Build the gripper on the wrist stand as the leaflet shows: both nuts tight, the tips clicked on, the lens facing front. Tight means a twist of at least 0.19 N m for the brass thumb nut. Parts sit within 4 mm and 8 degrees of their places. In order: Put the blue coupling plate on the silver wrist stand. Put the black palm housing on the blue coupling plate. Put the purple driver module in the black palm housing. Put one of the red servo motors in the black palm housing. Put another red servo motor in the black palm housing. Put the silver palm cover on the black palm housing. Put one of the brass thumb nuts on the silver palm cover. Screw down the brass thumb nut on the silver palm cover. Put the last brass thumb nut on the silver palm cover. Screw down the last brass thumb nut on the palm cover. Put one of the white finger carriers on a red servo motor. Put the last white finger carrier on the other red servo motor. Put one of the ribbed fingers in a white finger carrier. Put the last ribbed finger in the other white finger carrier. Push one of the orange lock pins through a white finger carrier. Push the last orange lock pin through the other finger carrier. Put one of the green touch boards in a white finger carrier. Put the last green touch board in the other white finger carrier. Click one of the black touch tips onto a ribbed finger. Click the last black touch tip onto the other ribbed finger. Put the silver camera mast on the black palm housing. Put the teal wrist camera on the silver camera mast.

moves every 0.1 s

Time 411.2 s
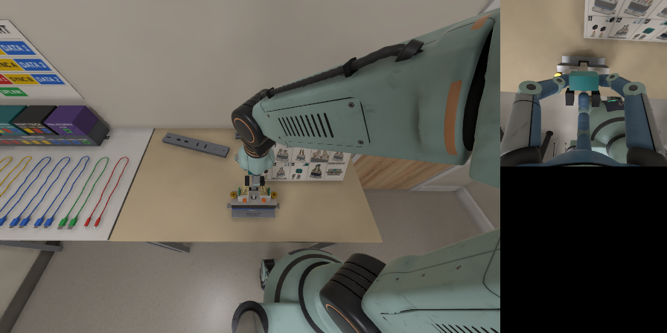C558 R502610316499599516589508456033t500470646i525516647m488507642e549501249 E500558

hold
hold
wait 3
R500504500
R500508501501500500500
R500509501
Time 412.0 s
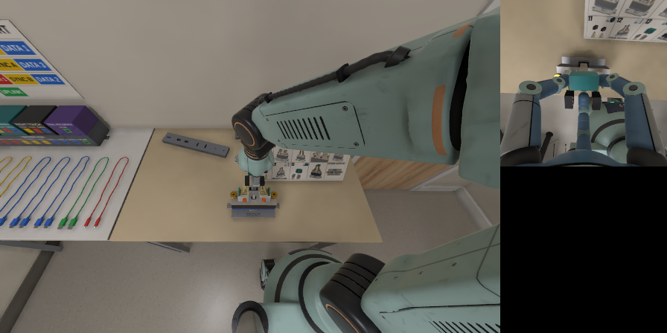C558 R502612317499599517589509456033t500470646i525516647m488507642e548501250 E500558

R500507500
hold
R500501500500500499500
hold
Rt499513496i489484494
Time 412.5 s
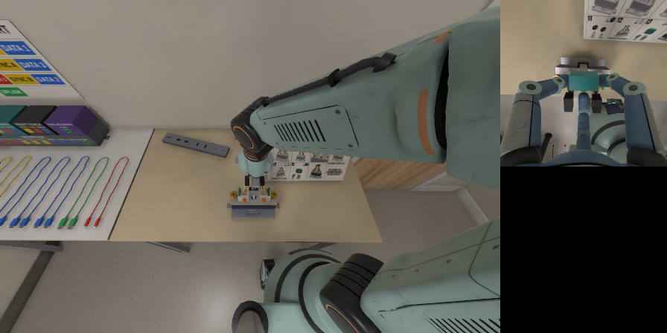C558 R502613317500599517589508456033t500470646i525516647m488507642e548502251 E500558

R500501499t499512496i491485494m499500500
R500501498t499510497i492487496m497501501
R500501498t500507498i493492497
R500501498t500502499i498497499m500501500
R500501497t500499500i501501500
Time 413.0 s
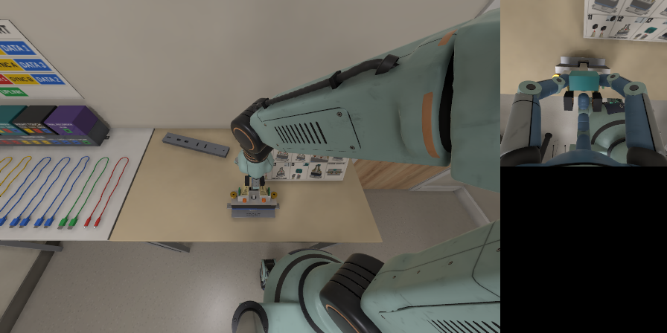C558 R502614316500599517589508456036t500470646i527517647m486508642e548501251 E500558

Rt500497500i503501500m499501500
Rt500495500i504502500m495503500
Rt500488500i509504500m484509503
Rt500492500i506503500m483509504
Rt500496500m486508503
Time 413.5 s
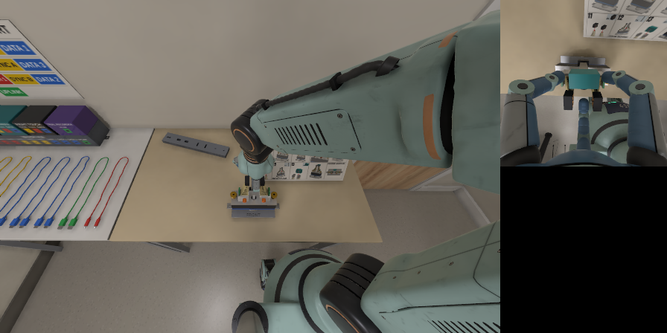C558 R502614315500599517589508456060t500459646i534521647m472516645e548501251 E500558

Rt500501500i501500500m492505502
Rm495503501
hold
hold
hold
hold
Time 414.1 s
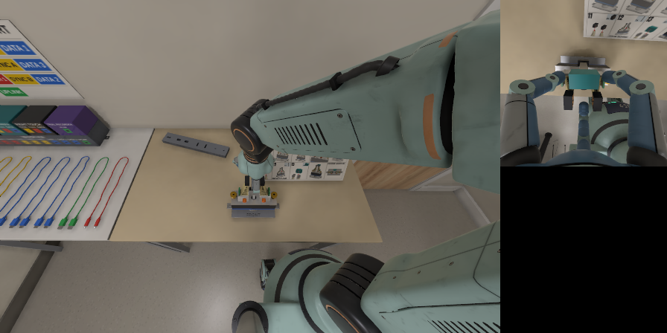C558 R502614316500599517589508456064t500460647i535520647m466520647e548501251 E500558

R503489497
R507478492t500496500i503502500m496502500
R516476483
R526479477t500495500i505502500m495503500
R537478489t500495500i505503500m495503500
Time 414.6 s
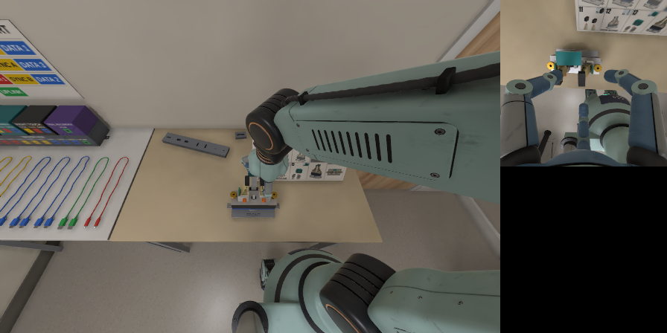C558 R511603309499598518589509456073t500456646i538522647m462522647e557501239 E500558

R544477505t500495500i505503500m495503500
R542480514t500494500i505503500m495503500
R536483516t500495500i505502500m495502500
R529486514t500496500
R521490510i502501500m498501500
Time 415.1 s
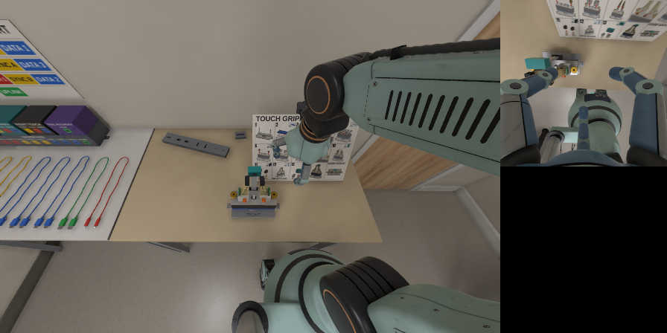C558 R530593315499599517589509456087t500448646i545525647m455526647e558502227 E500558

R511494505
R504498502
R501500501500500500500
hold
hold
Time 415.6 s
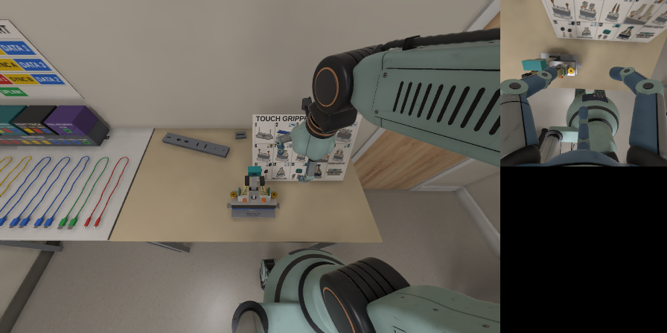C558 R532592316499599517589508456088t500448646i545526647m455526647e558502227 E500558

hold
hold
hold
hold
hold
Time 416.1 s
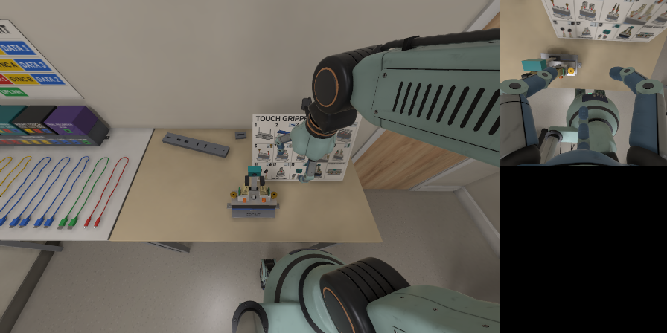C558 R532592316499599517589508456088t500448646i545526647m455526647e558502227 E500558

hold
hold
hold
hold
hold
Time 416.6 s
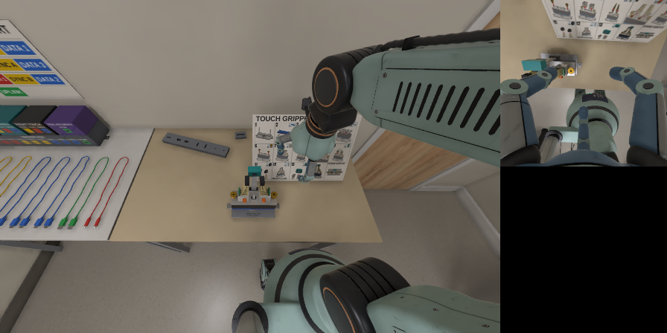C558 R532592316499599517589508456088t500448646i545526647m455526647e558502227 E500558

done
